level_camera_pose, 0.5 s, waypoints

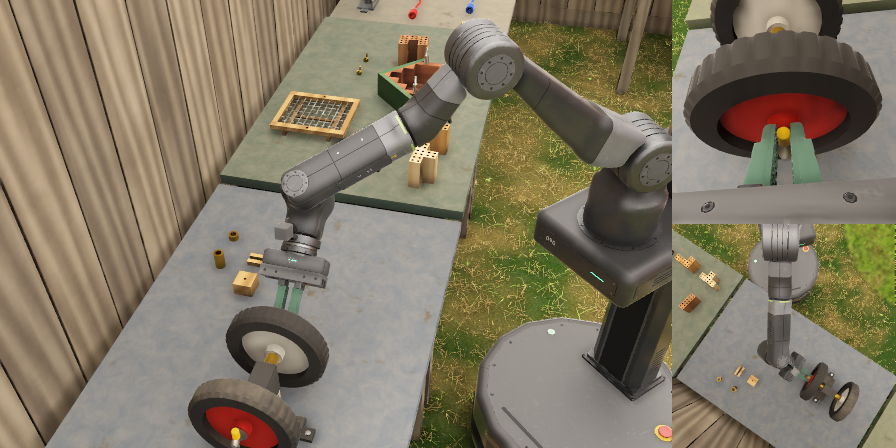R -123 938 820, -22 60 -77, -96 0 28, 11. Camera 1086, -2 66 75, 100 3 0
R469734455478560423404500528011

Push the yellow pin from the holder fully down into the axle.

R469735455477561424404500528000
